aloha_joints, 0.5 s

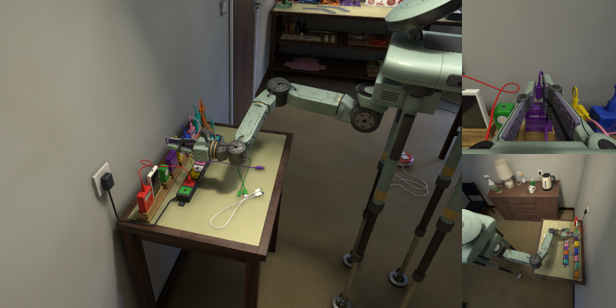R joints 3 96 -105 96 4 -80 -75, 853 408 147, 98 19 -3, 19 -98 0, 12. Torso joints 603. Base. Camera 200 1275 872, 35 -73 -58, -90 -43 0
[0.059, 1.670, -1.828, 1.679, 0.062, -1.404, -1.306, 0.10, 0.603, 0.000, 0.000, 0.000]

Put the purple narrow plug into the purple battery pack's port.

[0.058, 1.666, -1.831, 1.671, 0.059, -1.399, -1.304, 0.00, 0.603, 0.000, 0.000, 0.000]
